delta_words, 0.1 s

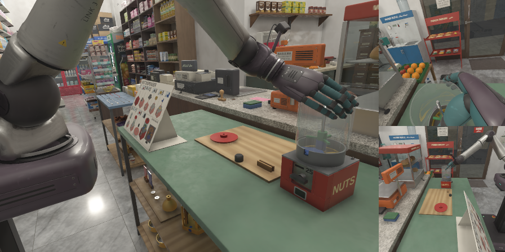R 322 133 529, 69 69 24, 35 -2 -94, 96, tips 15 -22 117, 21 109 122, 4 107 125, -12 104 122, -28 102 104. Base. Camera 391, -2 31 95, 100 7 0

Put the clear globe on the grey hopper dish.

R down 7 near 1t498507502i499488504m501490501r500497501 B500500500
